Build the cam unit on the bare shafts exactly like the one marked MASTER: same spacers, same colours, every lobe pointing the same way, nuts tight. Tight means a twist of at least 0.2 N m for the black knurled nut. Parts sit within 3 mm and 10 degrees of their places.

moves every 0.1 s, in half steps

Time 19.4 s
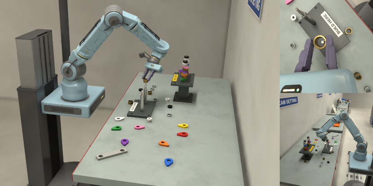C522 R507657692453571447425500566026e467573701

R500516500e508510489
R501532498
R501544498
R500544500
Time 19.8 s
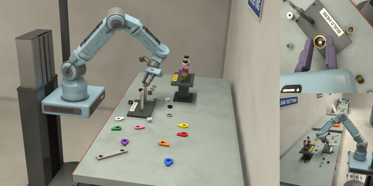C522 R507664692453571447425500566026e470576698

R500536500
R502526501
R499520502
R500522500
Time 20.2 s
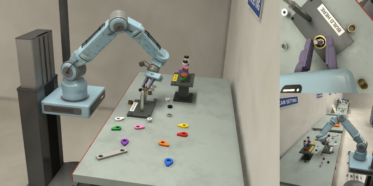C522 R507670692453571447425500566026e473580697

R501530498
R500540500
R500554500e527534483
R500564500
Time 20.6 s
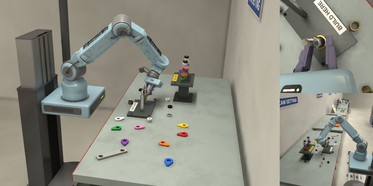C522 R507680692453571447425500566026e478585695

R500560500
R500546500
R500530500
R500518500
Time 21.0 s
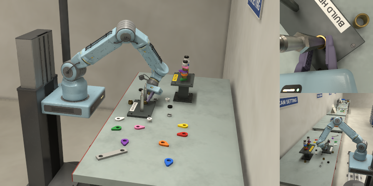C522 R507689692453571447425500566026e483591693

R500510500
hold
R500502500
hold
hold
R500500500
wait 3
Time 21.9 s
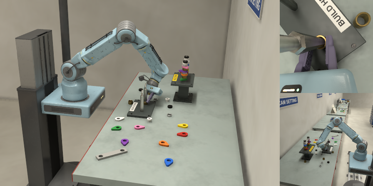C522 R507690692453571447425500566026e483592693

R500500500500500500510
hold
hold
hold
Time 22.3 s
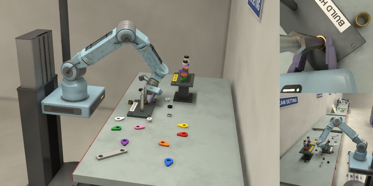C522 R507690692453571447425500566036e483592693

R500494503
R501478508
R509462519
R523450532
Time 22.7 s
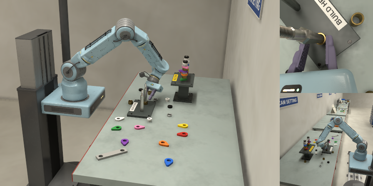C522 R509684695453571447425500566036e482590695

R536448549
R539452566
R535460580502500501505e514502548
R527472592e518510550
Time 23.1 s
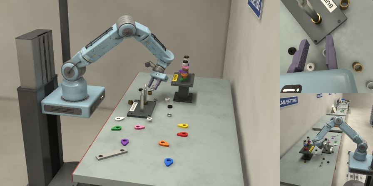C522 R517674710453571447425500566039e483588705

R520484597500504500500e522516554
R516492603501510498500e524520555
R514496602502520497500e524526548
R513500604505532496500e526532539
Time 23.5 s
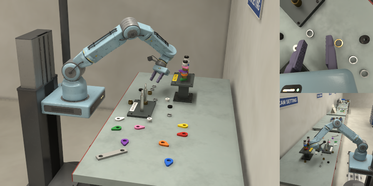C522 R520672733449572453433500574041e488592716

R513506607508542493500e526534532
R515510605507548490500e525536526
R513514604506550489500e523536522
R513522604504550491500e523538522
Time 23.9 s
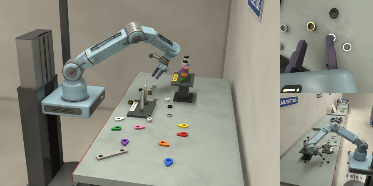C522 R523675756442578476463500593041e493599723

R512528595504548491500e521536518
R510538582504542491500
R507540558503532492500
R505536534501522496500
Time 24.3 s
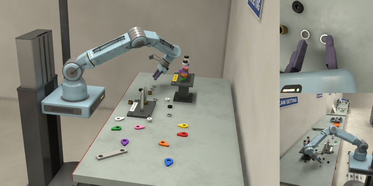C522 R525683772442581494490500599041e497607727

R502526514500512497500
hold
R500502500501502498500
hold
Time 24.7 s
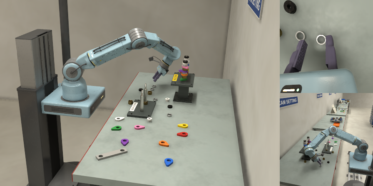C522 R525685773443582497494500600041e498608727

hold
R500518497
R501536496
R502542497
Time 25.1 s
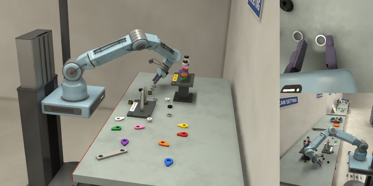C522 R526690772443582497494500600041e499610727

R501540498
R498530499
R500520497
R500510497
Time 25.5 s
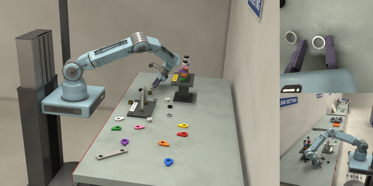C522 R525696772443582497494500600041e501614727

R502506497500500500477
hold
R500500497
hold
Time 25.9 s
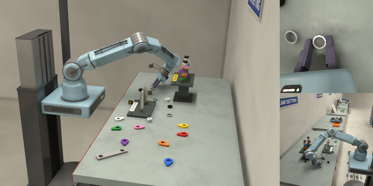C522 R525696771443582496494500600026e501614726

hold
hold
hold
hold
R500472500e495488494
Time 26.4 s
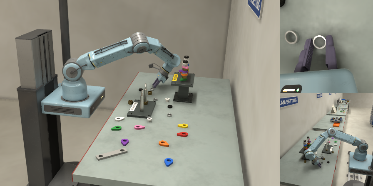C522 R525696771442582496494500600026e501614726

R500442497500502500500
R497422480500510500500
R494416461500518500500
R491422438500524500500
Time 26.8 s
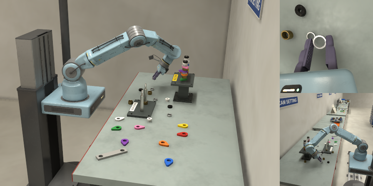C522 R525679765443582502503500600026e496604721

R488432422500526500500
R485444412500526500500e457446424
R484450407499528502500
R484456404500528503500
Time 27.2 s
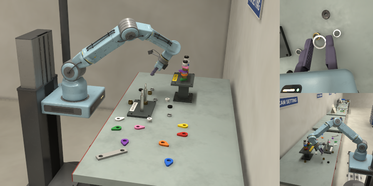C522 R521666746444582514525500597026e486591705

R485462402502528501500
R484468401500528500500
R483470398500530500500
R483472398500530500500e449474445
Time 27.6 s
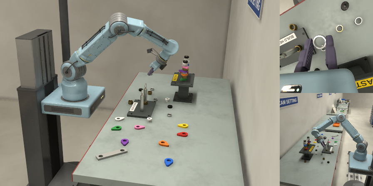C522 R518659724449582527546499589026e474582693

R484476397500528500500e449480448
R484480397499528502500e452482454
R483482395499530502500e455484457
R481486394500528500500e456490458
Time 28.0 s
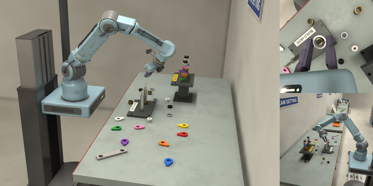C522 R514655701456582537564500577026e463578682

R481492394500528500500e461496459
R482496393500528500500
R483500395500526500500
R483512408500522500500
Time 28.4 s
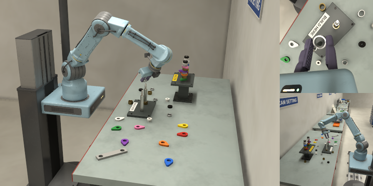C522 R510654678464582545578500562026e456578673

R485522422500518500500
R491524448500512500500
R497522478500508500500
R499512494
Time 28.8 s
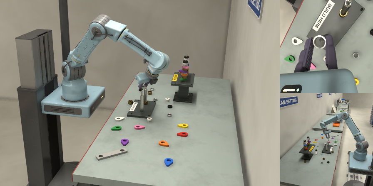C522 R508659669468582548583499555026e454581667

R501504498
hold
hold
R497516500
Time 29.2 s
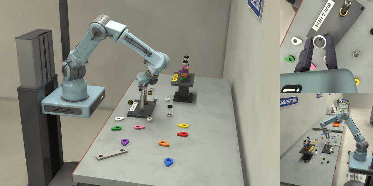C522 R508660669469582548583500555026e454581667

R497534500
R500544500
R500544500497500500500e509518484
R500536500
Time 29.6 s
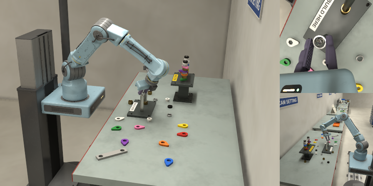C522 R508669669468582547583500555026e456584665

R500526500500500500500
R500520500
R500522500
R501530498
